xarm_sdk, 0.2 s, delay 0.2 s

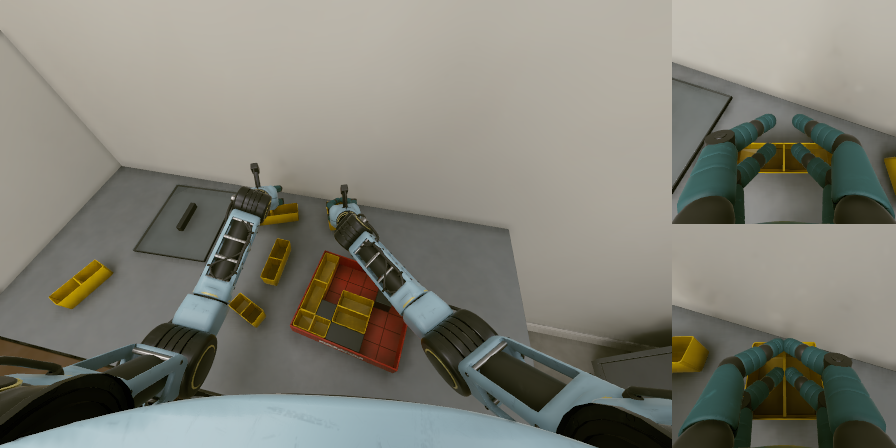R 626 16 68, 80 16 -57, 19 -98 0, 0, tips 19 -6 130, 19 6 130, -19 7 132, -19 -7 131. L 627 236 104, 70 15 -70, 21 -98 0, 16, tips 19 16 131, 19 -16 131, -19 -16 131, -19 16 132. Base. Head 3 56. Camera 126 5 707, 56 3 -83, 5 -100 0
right.set_servo_cartesian([626.4, 16.5, 68.1, 179.8, -54.9, 11.4])
right.set_gripper_position(0)
right.move_thumb(18.6, -5.9, 130.2)
right.move_index(18.6, 6.0, 130.2)
right.move_middle(-18.6, 7.5, 131.5)
right.move_ring(-18.6, -6.8, 131.5)
left.set_servo_cartesian([626.9, 235.9, 103.5, -179.9, -45.9, 11.9])
left.set_gripper_position(120)
left.move_thumb(18.6, 16.0, 131.1)
left.move_index(18.6, -15.9, 131.2)
left.move_middle(-18.6, -16.5, 131.2)
left.move_ring(-18.6, 16.0, 131.5)
base.move(0.0, 0.0, 0.0)
head.move(3.0, 55.6)

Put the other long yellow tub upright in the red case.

right.set_servo_cartesian([625.6, 16.0, 84.3, 179.7, -54.9, 11.5])
right.move_thumb(18.6, -4.4, 129.5)
right.move_index(18.6, 3.7, 128.6)
right.move_middle(-18.6, 0.9, 128.6)
right.move_ring(-18.6, -0.2, 128.6)
left.set_servo_cartesian([626.3, 235.9, 103.9, -179.8, -45.9, 11.8])
left.set_gripper_position(121)
left.move_thumb(18.6, 16.4, 131.2)
left.move_index(18.6, -16.5, 131.2)
left.move_middle(-18.6, -17.0, 130.8)
left.move_ring(-18.6, 15.9, 131.5)
base.move(-0.1, 0.0, 0.0)
head.move(2.9, 55.5)
